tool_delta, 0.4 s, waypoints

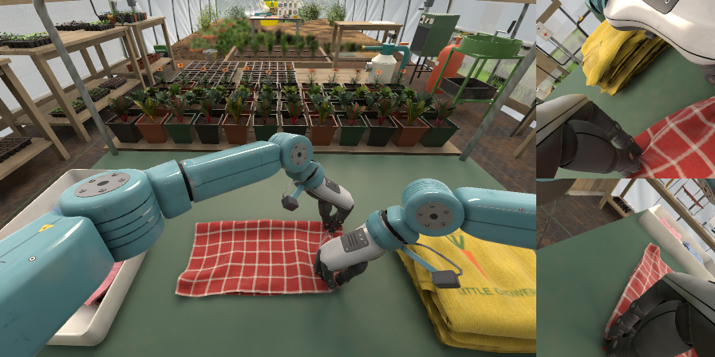R 126 436 211, -1 100 0, -100 -1 0, 0, tips 15 36 126, 22 49 125, 6 49 126. L 142 428 339, 0 100 0, -100 0 0, 0, tips 13 -45 125, 22 -56 127, 3 -45 124. Base. Head 0 40. Camera 452, 0 64 77, 100 0 0

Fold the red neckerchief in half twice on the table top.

R502507480499501499500t505538482i496480489m499487493 L500509477500499499500t506464482i496529486m502507495 B500500500
